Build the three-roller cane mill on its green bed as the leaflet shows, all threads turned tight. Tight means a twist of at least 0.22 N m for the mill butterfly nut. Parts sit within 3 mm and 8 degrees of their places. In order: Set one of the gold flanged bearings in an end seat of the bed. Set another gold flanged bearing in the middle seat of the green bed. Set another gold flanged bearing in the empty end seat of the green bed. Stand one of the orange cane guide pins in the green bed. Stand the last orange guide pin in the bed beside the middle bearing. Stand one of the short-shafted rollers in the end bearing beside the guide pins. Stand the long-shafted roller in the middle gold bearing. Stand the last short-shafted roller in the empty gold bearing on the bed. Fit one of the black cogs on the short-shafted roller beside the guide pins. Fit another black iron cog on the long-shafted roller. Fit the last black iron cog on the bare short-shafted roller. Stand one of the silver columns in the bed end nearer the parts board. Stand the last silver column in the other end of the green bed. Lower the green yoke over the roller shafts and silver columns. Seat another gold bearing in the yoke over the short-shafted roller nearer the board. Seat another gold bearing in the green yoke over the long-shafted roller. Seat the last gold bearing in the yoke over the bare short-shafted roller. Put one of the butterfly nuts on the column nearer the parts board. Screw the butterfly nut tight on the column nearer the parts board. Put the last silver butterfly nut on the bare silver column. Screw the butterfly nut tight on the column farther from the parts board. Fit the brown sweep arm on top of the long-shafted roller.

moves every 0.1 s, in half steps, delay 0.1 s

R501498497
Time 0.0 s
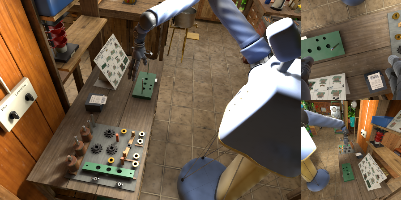C547 R493700502500600501454501411152t500408677i515590678m485590678e588586551

R501494496
R501484496e496492499
R501472496e496478499
R501462496e496468499
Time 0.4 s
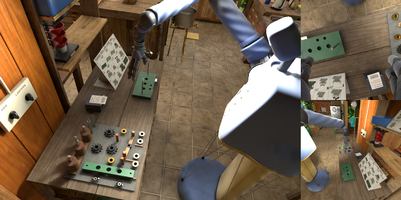C547 R493698502500600501454501411152t500408677i515590678m485590678e588585551

R503454497e497464499
R501446497e499462498
R501454497e496466499
R501456496e496466499
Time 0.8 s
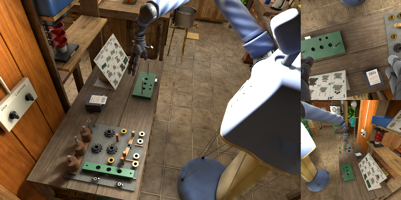C547 R493687502500600501454501411152t500408677i515590678m485590678e589574551

R501460496e496466499
R501462497e494468500
R501460497e494466502
R501456497e496462501
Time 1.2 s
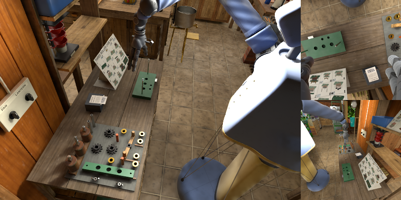C547 R493680502500600501454501411152t500408677i515590678m485590678e589567551

R501454496e496462499
R503456495e496464499
R501458496e496466499
R501460497e496466499
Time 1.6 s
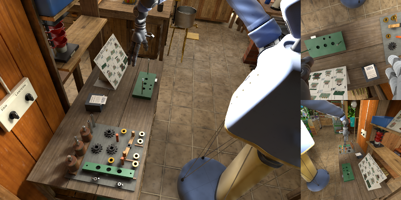C547 R493670502500600501454501411152t500408677i515590678m485590678e589556551

R501460497e496466501
R501456496e496466501
R501458496e494466500
R503462495e494466500
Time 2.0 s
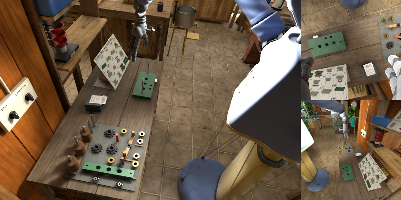C547 R493662502500600501454501411152t500408677i515590678m485590678e589550551

R503468495e492470502
R501478497e494480502
Re496496501
hold
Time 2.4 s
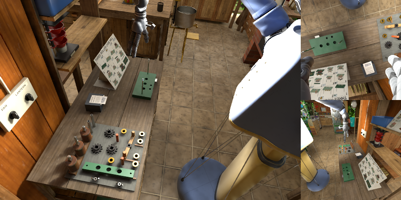C547 R493657502500600501454501411152t500408677i515590678m485590678e588542551

R501496496
hold
hold
B500501500
B501507502
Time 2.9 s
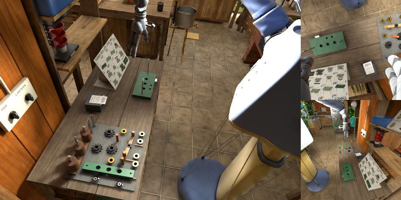C547 R493657502500600501454501411152t500408677i515590678m485590678e588542551

B501518506
B502530510
B503540513
B503550516
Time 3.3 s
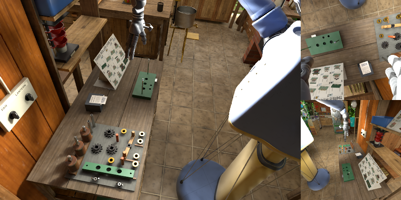C547 R488657494500600500456500410152t500408677i515590678m485590678e581542542

B504558519
B504562520
B504564521
B504564521
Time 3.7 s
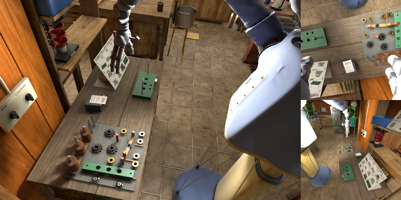C547 R469657457500600501461501408152t500408677i515590678m485590678e558542510

B504562521
B503556519
B503549516
B503540513
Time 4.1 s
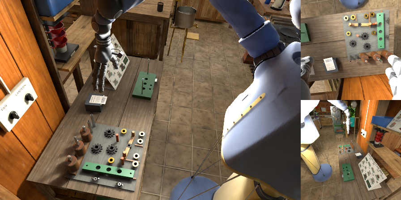C547 R455657427500600501466501406152t500408677i515590678m485590678e544542488

B502529510
B501518506
hold
hold
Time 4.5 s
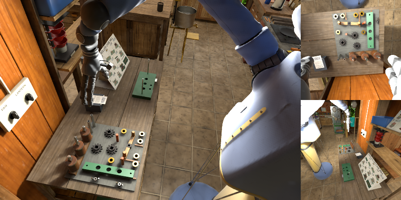C547 R448657408500600501469501405152t500408677i515590678m485590678e535542473

hold
hold
hold
hold
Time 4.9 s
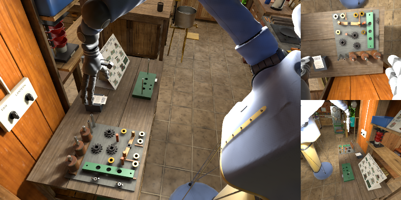C547 R449657410500600501469500405152t500408677i515590678m485590678e535542473

hold
hold
hold
E494500
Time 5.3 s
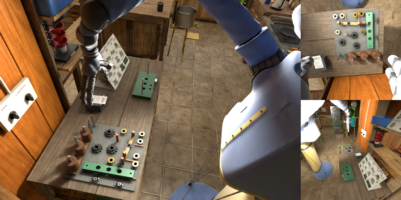C547 R448657409500600501469501405152t500408677i515590678m485590678e535542473

R501498496 E473500
E443500
E416500
E407500
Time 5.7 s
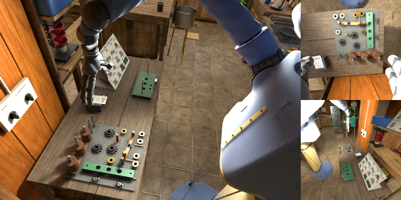C547 R448657409500600501469501405152t500408677i515590678m485590678e535542473

E421500
hold
hold
hold
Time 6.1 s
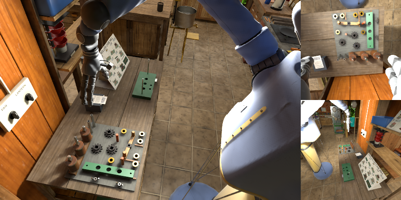C547 R448657409500600501469501405152t500408677i515590678m485590678e535542473

hold
hold
hold
hold
R511496505500498500500t500506500i500494500m500494500
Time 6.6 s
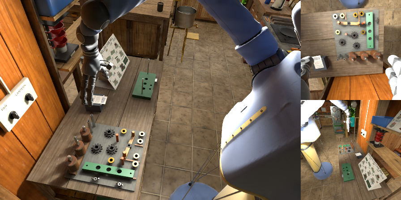C547 R448657409500600501469501405152t500408677i515590678m485590678e535542473

R522498514500496500500t500512500i500488500m500488500
R535510525500494500500t500511500i500489500m500489500
R540524533500492500500t500509499i500490499m500490499
R543530536500492500500t500507499i500489499m500489499
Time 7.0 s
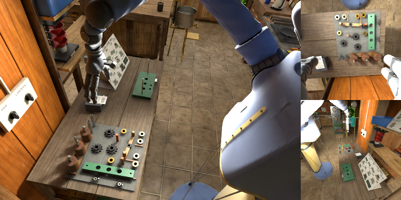C547 R452658413500600501471501404137t500419677i515579679m485579679e538542477

R541532534500492500500t500506500i500489500m500489500e520514542
R539538531500490500500t500506500i500488500m500488500e518516539
R538542527500490500500t500507500i500488500m500488500e514522537
R532546521500492500500t500508500i500488500m500488500e507528534
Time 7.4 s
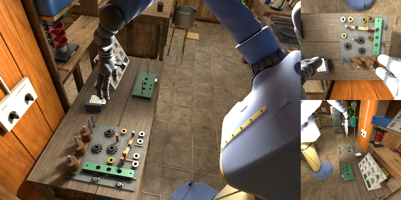C547 R462667422499600500479500402112t500429677i515563678m485563678e543546489

R528552519499492498500t500508500i500488500m500488500e501530529
R522556517499492498500t500509500i500488500m500488500
R516558513500492500500t500509500i500488500m500488500
R516560508500490500500t500510500i500488500m500488500
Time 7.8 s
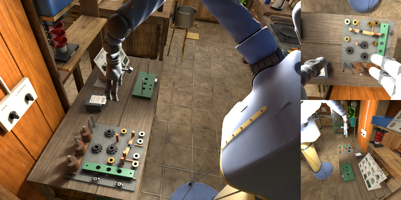C547 R467677426500600500485500401090t500438677i515550678m485550678e544550493

R516562508500490500500t500510500i500488500m500488500
R515560507500492500500t500510500i500488500m500488500e489534513
R512560506500492500500t500512500i500495500m500495500e488534511
R510560503500492503500t500512500i500495500m500495500e487538509
